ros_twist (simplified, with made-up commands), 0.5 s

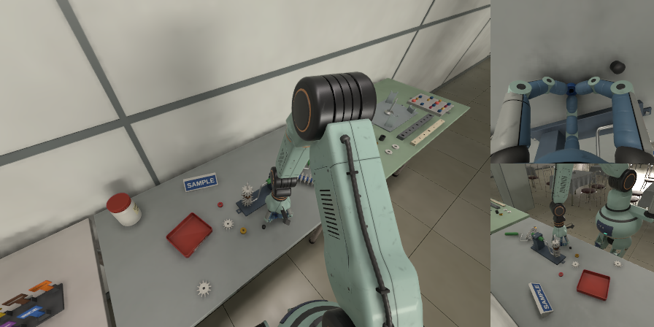R 390 -77 4, -1 0 -100, 61 79 0, 14, tips 0 -17 132, 13 6 132, -12 7 132. Base. Camera 47 182 755, 65 -24 -73, -35 -94 0

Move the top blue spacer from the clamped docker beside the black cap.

twist: {linear: {x: 0.000, y: 0.000, z: -0.008}, angular: {x: 0.00, y: 0.00, z: 0.00}}
gripper: {position: 0.022}
thumb: {thumb_x: 0.000, thumb_y: -0.015, thumb_z: 0.005}
index: {index_x: 0.015, index_y: 0.013, index_z: 0.007}
middle: {middle_x: -0.017, middle_y: 0.008, middle_z: 0.007}
cmd_vel: {linear: {x: 0.000, y: 0.000}, angular: {z: 0.000}}
